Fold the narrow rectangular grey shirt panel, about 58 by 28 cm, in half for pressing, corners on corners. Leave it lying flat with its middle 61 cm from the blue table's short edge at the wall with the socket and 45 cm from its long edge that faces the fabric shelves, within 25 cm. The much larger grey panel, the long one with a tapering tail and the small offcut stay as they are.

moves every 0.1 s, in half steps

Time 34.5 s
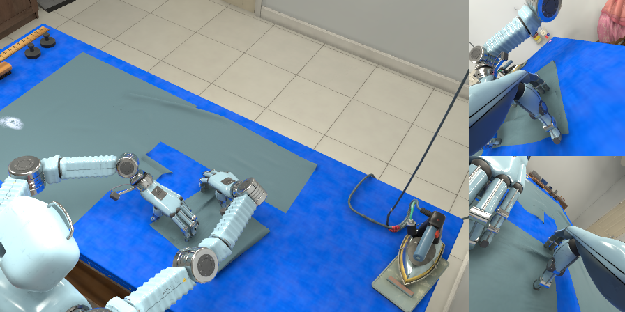C547 R502866541501600500441500581100t516532628i525648629m506650627r489649622l472651606e491822450 L469867511501600500413501549108t516479625i525348628m507348627r489348623l472346605e365821520

R504506492t500489498i500507499m500505500r500507500l500504498 L504500498t500496502i500498499m500497500r500497500l500499499
R506504492t500490497i500506499m501505500r500505500l500504498 Li500498500r500498500
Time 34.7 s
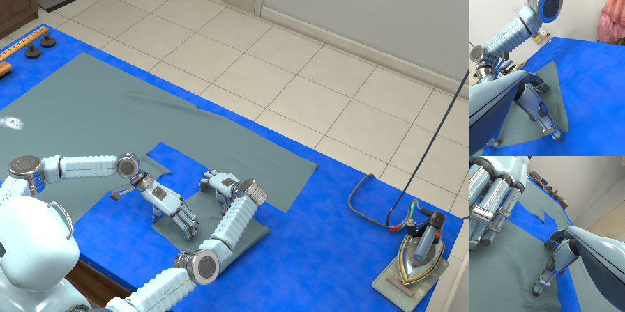C547 R503866541501600500441500581108t516525627i525653628m506653627r489654623l472653605e492823449 L470867511501600500413501549108t516475627i525347627m507347627r489346623l473348606e365820520

R504504494t500493498m501504500 L504500498t500501499
Ri500501500m500503500
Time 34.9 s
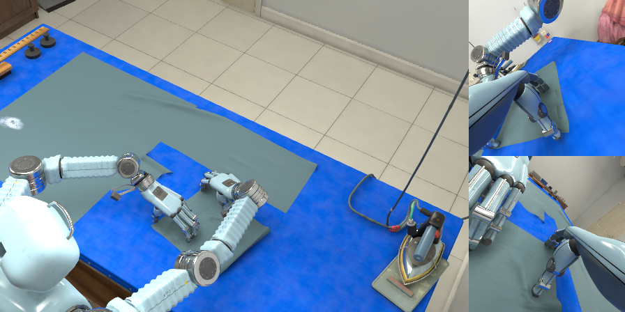C547 R503867540500600500441500581108t516523627i525655627m507655627r489656623l472655603e492823449 L470867511501600500413501549108t516475626i525346627m507346627r489345623l473348606e365820520

Rt500496498m500502500l500501499 Lt500501500m499499501
R500502498
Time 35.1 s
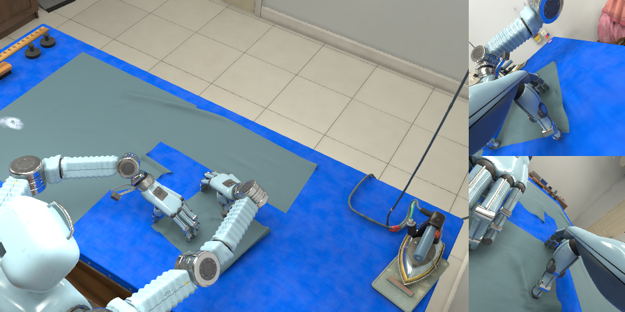C547 R503867540500600501441500581108t516522626i525655628m507656627r489656623l472656603e492823448 L470867511501600500413501549108t516475626i525346627m506345627r489345623l473347606e366821520

Rt500498498
hold
Rt500495498
Rt500493498 L500500500m500501500
Rt500492498m500499500
hold
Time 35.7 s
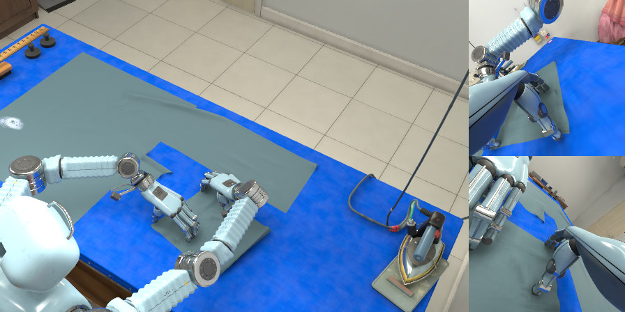C547 R503867540500600500441500581108t517525626i525655628m506656627r489656623l472656603e492823448 L470867511501600499413501549108t516476626i525346627m506346628r489345623l473347606e365821520

Rt499492498
Lm500501499
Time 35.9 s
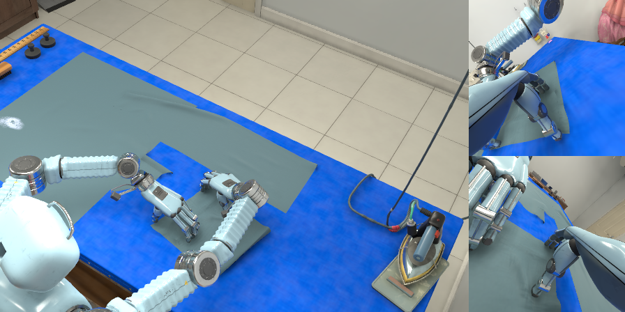C547 R503867540500600500441500581108t516517625i525655628m506656627r489656623l472656603e492823448 L470867511501600499413501549108t516476626i525346627m506347627r489345623l473347606e365821520

hold
Rt500501500m500499501
Rt500504501
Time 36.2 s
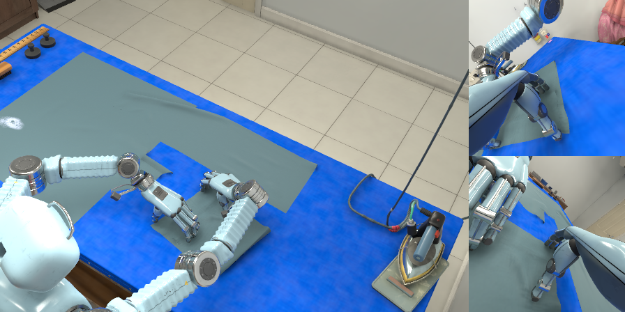C547 R503867540500600501441500581108t516520626i525655628m506656627r489656623l472656603e492823448 L470867511501600500413501549108t516476626i525346627m506347627r489345623l473347606e365820520

Rt500503501 Lm500499501
Rt500501500
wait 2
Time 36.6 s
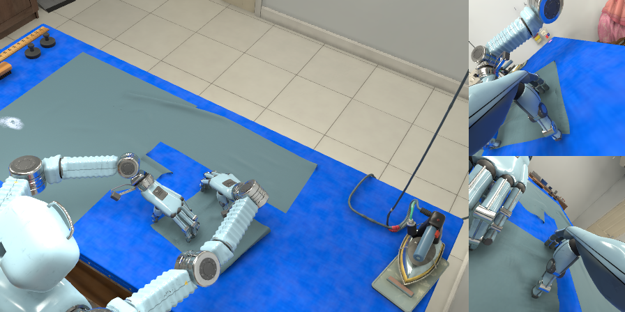C547 R503867540500600501441500581108t516523626i525655628m506656627r489656623l472656603e492823448 L470867511501600500413501549108t516476626i525346627m506346628r489345623l473347606e365820520

hold
R500486498500502500500 L500490500500498502500t500502500i500499500m501499500r500499500l499497497
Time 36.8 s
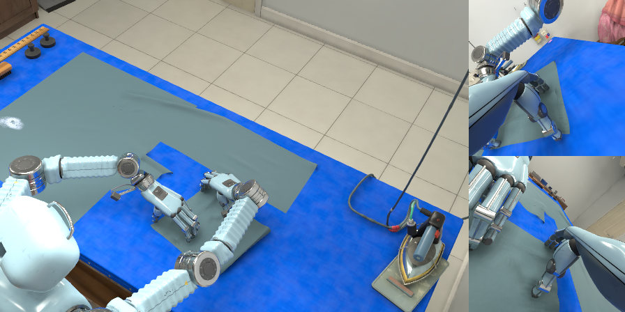C547 R503866540500600500441500581108t516523626i525655628m506656627r489656623l472656603e492823448 L470867511501600499413501549108t516476626i525346627m506346628r489345623l473347606e365820520

R500466498500504500500 L500476498500494502500
R506444492500506500500e524492478 L498462498500490500500t500501500r500499500
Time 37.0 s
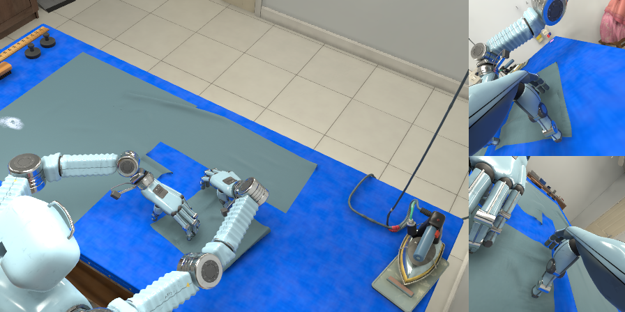C547 R503862540500600500443500582108t516523626i525655628m506655628r489656623l472656603e494824447 L470863511500600499411501546108t516478626i525345627m507345628r489345623l473348606e365819520

R510434482500510500500e534492470 L492454500500486500500m500499500
R524436462500510500500 L486446502500482500500
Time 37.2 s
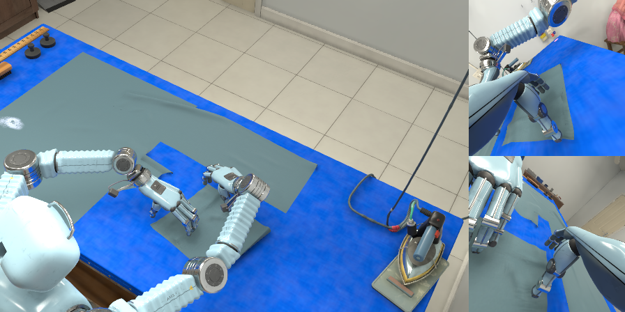C547 R505854538501600500446500584108t516523626i525655628m506655628r489656623l472656603e497823443 L469858511500600500409501541108t516477626i525345627m507345628r489344623l473348606e363815521

R539444440500512502500 L476442502500482500500
R549458425500512502500 L464448502500482500500
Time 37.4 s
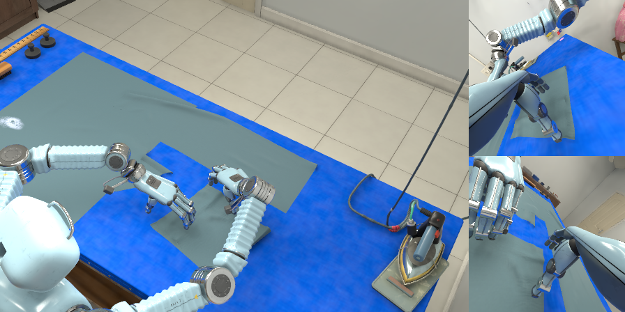C547 R510849530500600500450500587108t516523626i525655628m506655628r489656623l472656603e502824437 L466851512501600500406501534108t516477626i525345627m507345628r489344623l473348606e359811521

R551468421500512500500 L454456505500480500500e440458497
R551472421500512500500 L446462507500480500500e434456493
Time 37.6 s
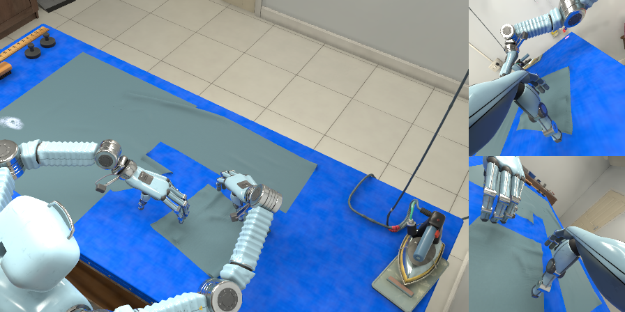C547 R516845521501600501455500589108t516523626i525655628m506655628r489656623l472656603e507825428 L460847512501600500403501526108t516477626i525345627m507345628r489344623l473348606e352806521

R551472421500512502500 L442466507500482500500
R553474421498512502500 L442470507498482502500
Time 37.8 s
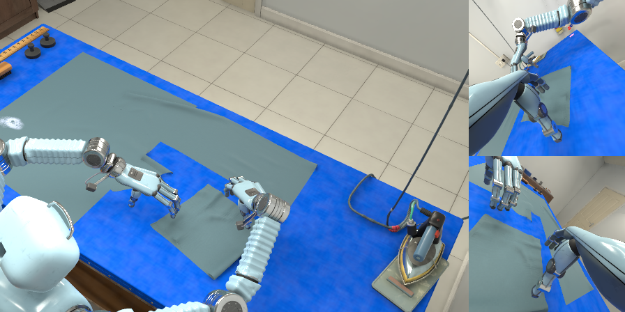C547 R522842513500600501459499591108t516523626i525655628m506655628r489656623l472656603e510825420 L454843513501600500402501519108t516477626i525345627m507345628r489344623l473348606e345802519

R553472421498510500500 L444470509498482502500
R553472421500510500500 L442470507500482500500
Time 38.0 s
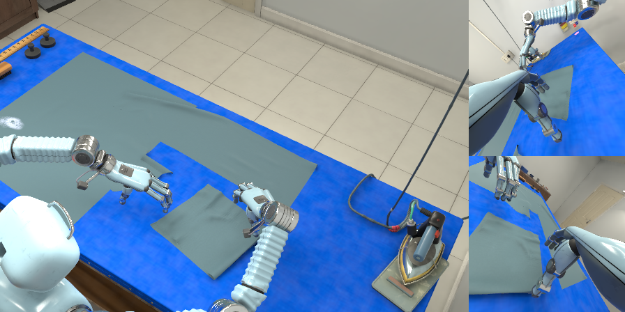C547 R528839504500600501463499593108t516523626i525655628m506655628r489656623l472656603e513825413 L448840514501600500401501512108t516477626i525345627m507345628r489344623l473348606e338799517

R551474423500512500500 L442470507500482500500
R545476429498512500500 L448472507500484502500
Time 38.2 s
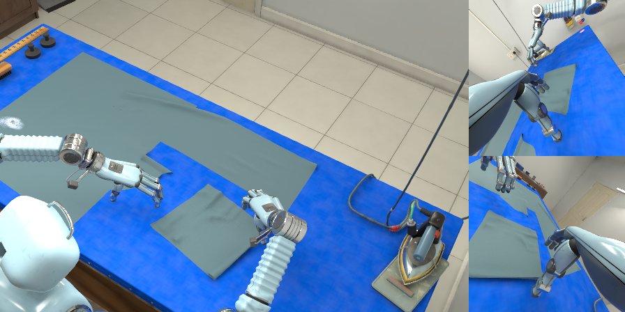C547 R534837496500600501467499594108t516523626i525655628m506655628r489656623l472656603e515824406 L441837515501600500400501505108t516477626i525345627m507345628r489344623l473348606e330796515

R541478439498510500500 L456476505500486502500
R533484454498506500500 L466482504500488502500
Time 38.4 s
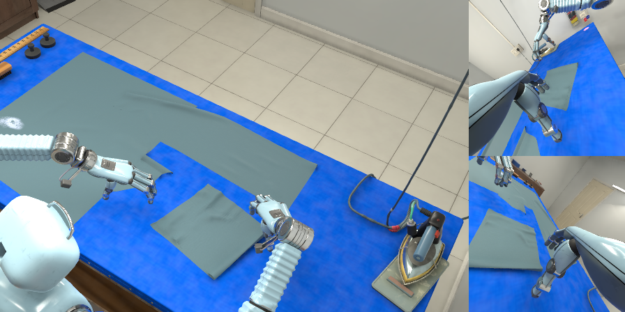C547 R538834489500600500471500596108t516523626i525655628m506655628r489656623l472656603e516822401 L437834515501600500400501499108t516477626i525345627m507345628r489344623l473348606e325793512

R522490466500504500500 L476486504500492502500
R512492482 L488492502500496500500
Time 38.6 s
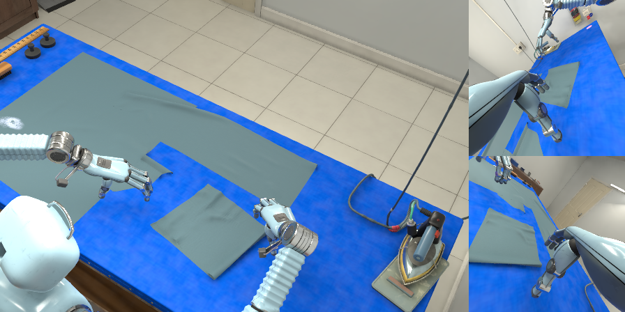C547 R540833486500600501472499596108t516523626i525655628m506655628r489656623l472656603e516822398 L435833516500600500400500497108t516477626i525345627m507345628r489344623l473348606e323792510

L496498500
R500500500
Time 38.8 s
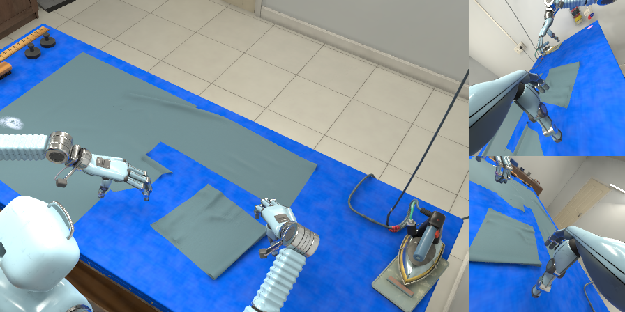C547 R540833486500600501472499596108t516523626i525655628m506655628r489656623l472656603e516821398 L434833516501600500400501496108t516477626i525345627m507345628r489344623l473348606e322792510

hold
hold
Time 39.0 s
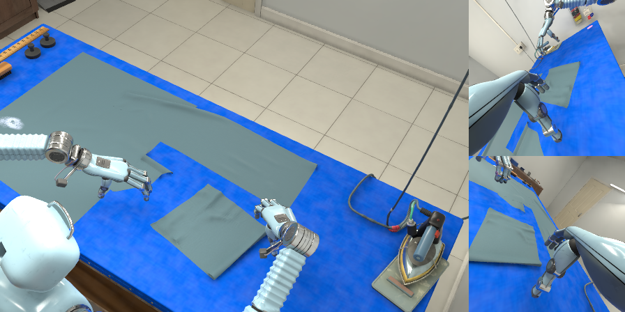C547 R540833486500600501472500596108t516523626i525655628m506655628r489656623l472656603e516821398 L434833516501600500400501496108t516477626i525345627m507345628r489344623l473348606e322792510

hold
hold
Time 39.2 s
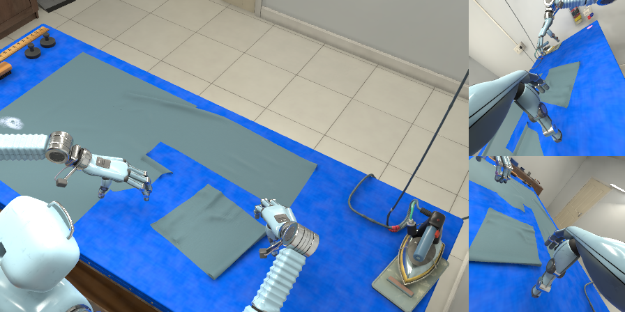C547 R540833486500600501472500596108t516523626i525655628m506655628r489656623l472656603e516821398 L434833516501600500400501496108t516477626i525345627m507345628r489344623l473348606e322792510

hold
hold
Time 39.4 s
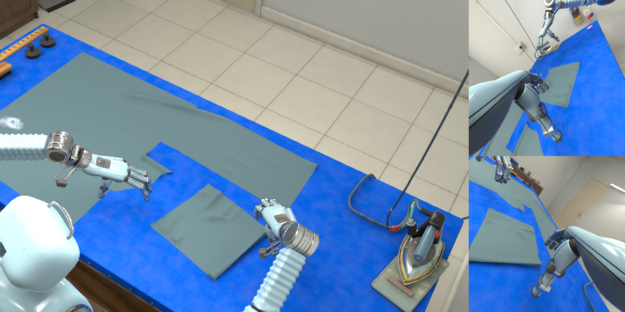C547 R540833486500600501472500596108t516523626i525655628m506655628r489656623l472656603e516821398 L434833516501600500400501497108t516477626i525345627m507345628r489344623l473348606e322792510

hold
hold
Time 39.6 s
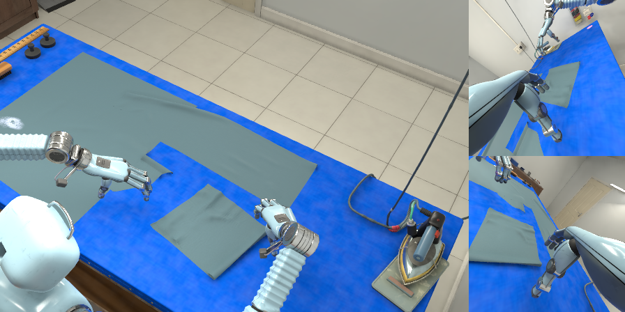C547 R540833486500600501472500596108t516523626i525655628m506655628r489656623l472656603e516821398 L434833516501600500400501497108t516477626i525345627m507345628r489344623l473348606e322792510

done
